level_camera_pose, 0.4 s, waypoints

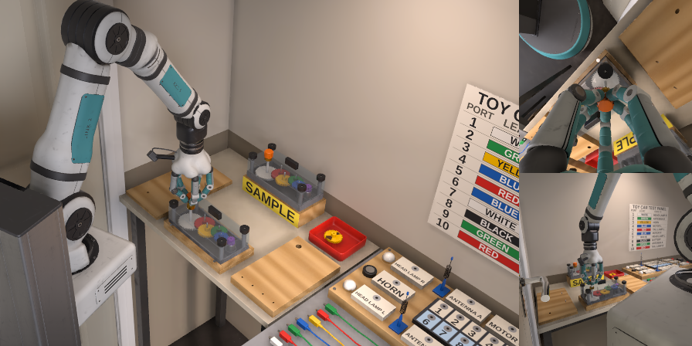R -109 1014 1319, 0 100 0, 82 0 57, 17, tips 0 -16 146, 15 -5 145, 10 13 146, -10 14 146, -16 -6 146. Base. Camera 1928, 4 58 82, 100 -7 0
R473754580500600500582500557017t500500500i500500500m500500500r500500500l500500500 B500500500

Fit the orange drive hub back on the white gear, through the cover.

R473757580500600500582500557003t500518489i477510484m482475479r516477481l527509481
